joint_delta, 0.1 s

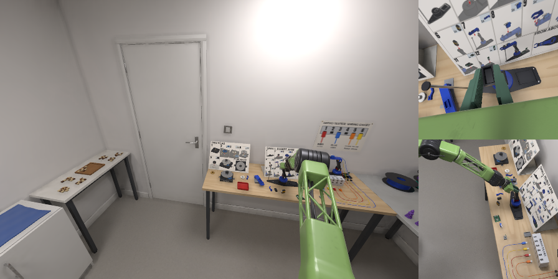R joints 13 72 57 61 11 111, 1267 -245 158, 73 0 -68, -1 -100 0, 21. Torso joints 816. Base. Camera 30 212 970, 89 16 -42, 18 -98 0

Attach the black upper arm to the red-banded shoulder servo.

R501499500507505489514 B500500500
